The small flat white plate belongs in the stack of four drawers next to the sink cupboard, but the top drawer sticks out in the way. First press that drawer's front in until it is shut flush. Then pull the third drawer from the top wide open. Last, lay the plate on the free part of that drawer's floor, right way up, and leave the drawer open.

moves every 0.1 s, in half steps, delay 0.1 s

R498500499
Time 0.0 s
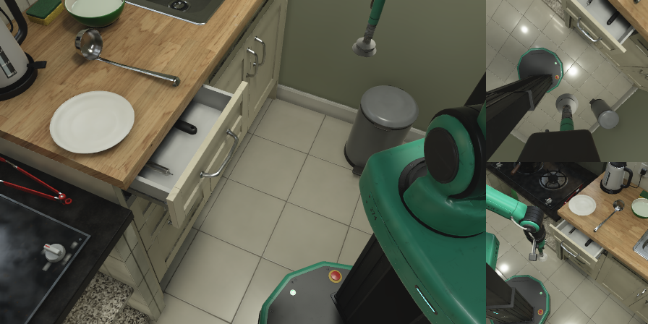C555 R553630407500600500465501594040e565523339

R480506501506498500500
R456518505518494504500
R433526507525490507500
R423528508531486509500
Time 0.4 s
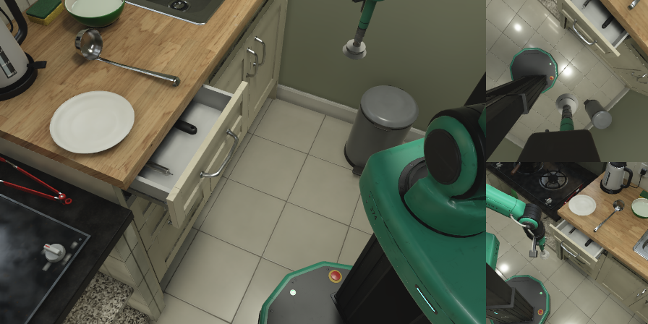C555 R546633408498599510461490592040e564523336

R418528508533486510500
R419528506532486512500
R421526505531484516500
R426524505530484517500
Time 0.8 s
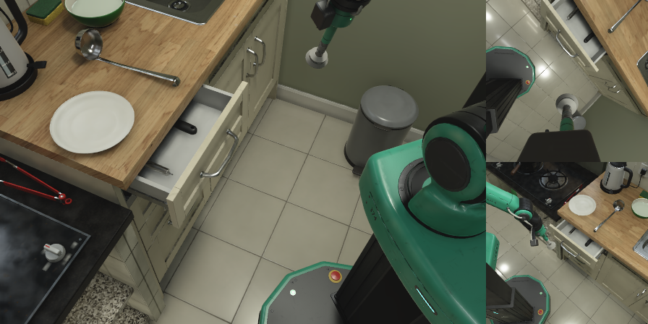C555 R529639410487594532453466582040e564524333

R429520502527484519500
R432516500527484519500
R432514498525482520500
R432514494524480522500
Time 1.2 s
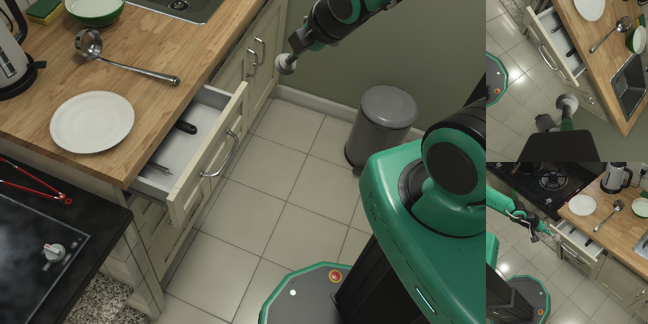C555 R514643410471583547450445567040e562526334

R434510493523480524500
R437506492521480525500
R440504489519480524500
R444500486519478524500
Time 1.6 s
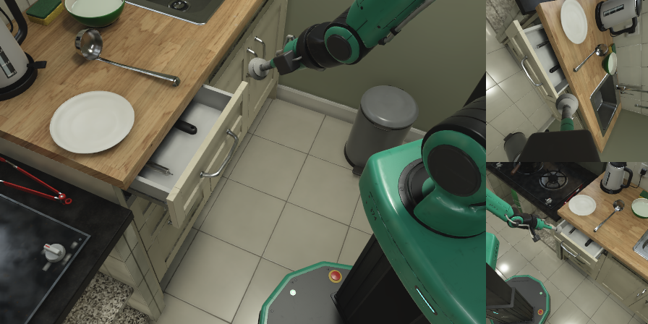C555 R501645408450569553452427550040e558529340

R448494485518478526500
R451492482517478528500
R454490479517478528500
R458488476516478525500
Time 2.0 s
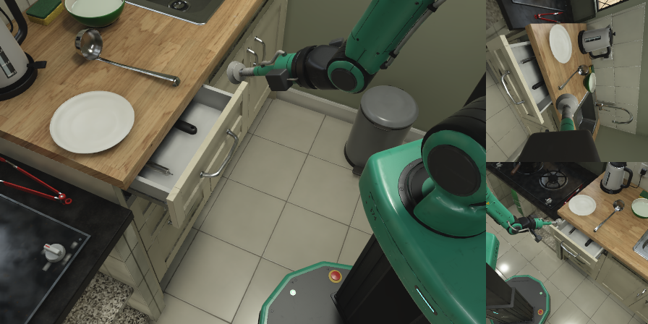C555 R491644404431551551461414532040e553534347

R461484473516478525500
R464484470516480527500
R468482467516480527500
R471482462517478528500
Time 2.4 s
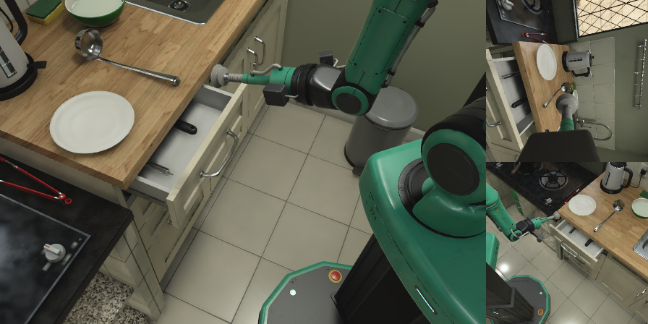C555 R483640398416531544474405517040e549541354

R475480457517480530500
R481480454515482529500
R487480455514484526500
R492482459511486523500
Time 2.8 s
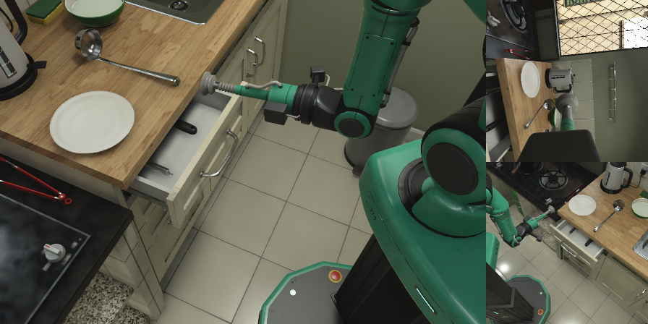C555 R479636388406508534493400504040e545551361

R497488469507490515500
R499494485504494508500
Re484508526
Re485504522
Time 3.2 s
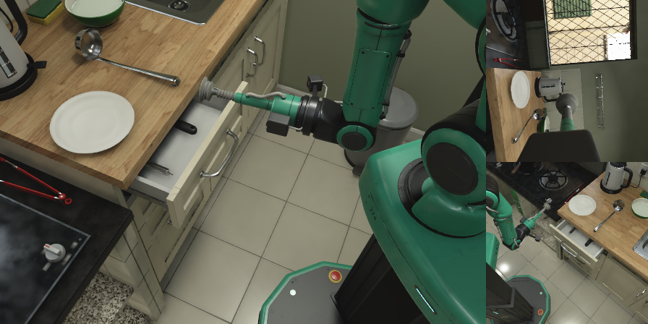C555 R479634384404500530500400500040e544555364

hold
hold
R498500499
R498502499
R498506499
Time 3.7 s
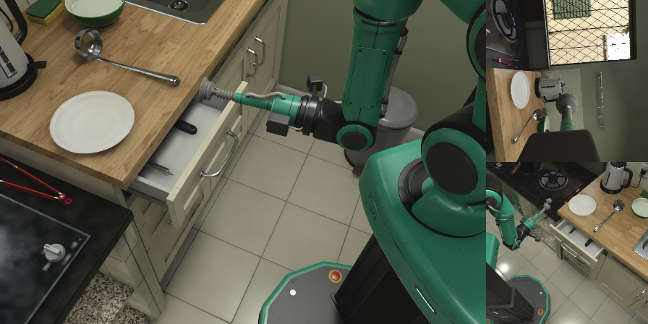C555 R479635384404500530500400500040e543555365

R500512500e498514506
R500520500e499522504
R500528500e499528502
R498532499e499534504
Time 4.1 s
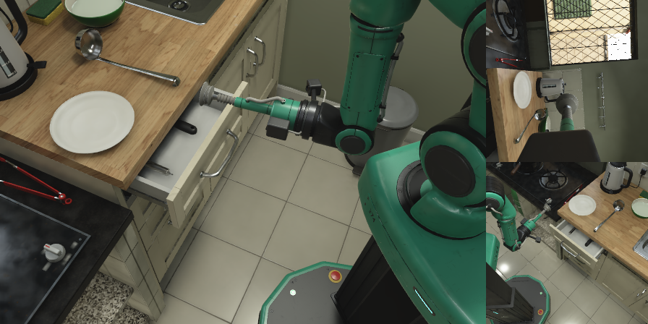C555 R479639384404500530500400500040e542559366

R498536499e496538505
R497536501e497536503
R499534502e500534500
R500532500e501532498
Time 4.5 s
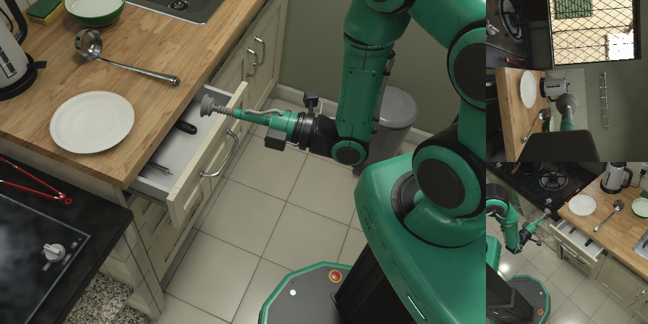C555 R478647384404500530500400500040e542567367

R501532498e500532500
R499530497e498532499
R498530499e498530499
R500530500e500530500
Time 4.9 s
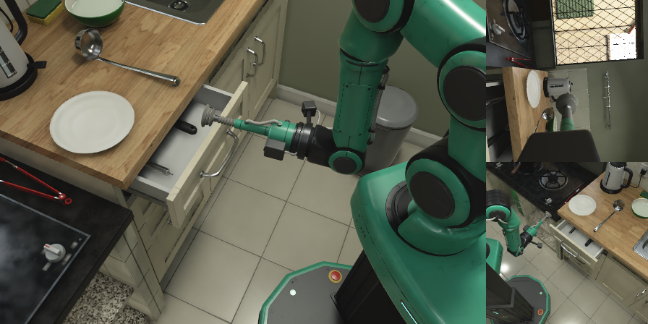C555 R478653384404500530500400500040e542574367

R500530500e500530500
R500530500e500530500
R498528499e501528498
R498528499e501528498
